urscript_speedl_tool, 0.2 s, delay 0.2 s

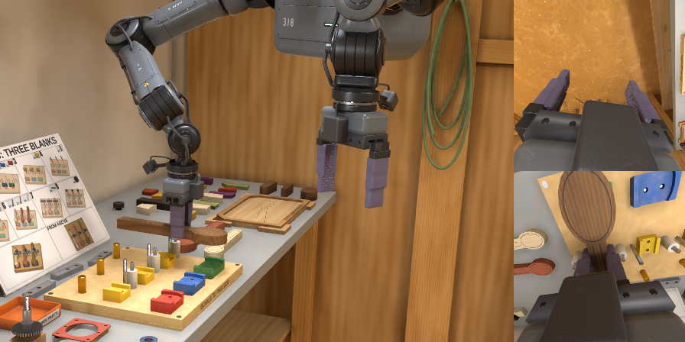R -148 484 1560, -1 100 1, -33 0 -94, 25. L 148 262 1073, 0 100 0, -59 0 81, 94. Base. Camera 1456, 1 22 98, 100 -4 0

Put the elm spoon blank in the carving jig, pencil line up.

speedl(in_tool([-0.003, 0.003, 0.022, 0.02, -0.01, -0.01]), a=5) # right
rq_move(255) # right
speedl(in_tool([0.000, 0.000, 0.000, 0.00, 0.00, 0.00]), a=5) # left
rq_move(0) # left
set_base([0.000, 0.000, 0.00])
